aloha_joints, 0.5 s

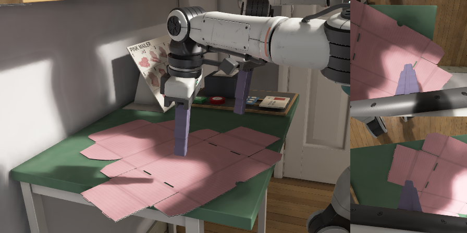R joints 90 23 -95 111 -100 85 -57, 408 -43 884, 14 1 -99, 55 83 9, 0. L joints 78 40 -78 86 -100 87 -144, 549 209 881, 10 -7 -99, 15 99 -6, 0. Torso joints 342. Camera 481 904 1200, 10 -94 -33, -99 -9 -5
[1.368, 0.693, -1.355, 1.500, -1.754, 1.522, -2.506, 0.00, 1.566, 0.401, -1.651, 1.944, -1.748, 1.485, -0.999, 0.00, 0.342]

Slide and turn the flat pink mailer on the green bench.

[1.298, 0.560, -1.365, 1.096, -1.789, 1.325, -2.824, 0.00, 1.446, 0.202, -1.737, 1.783, -1.934, 1.415, -0.734, 0.00, 0.342]
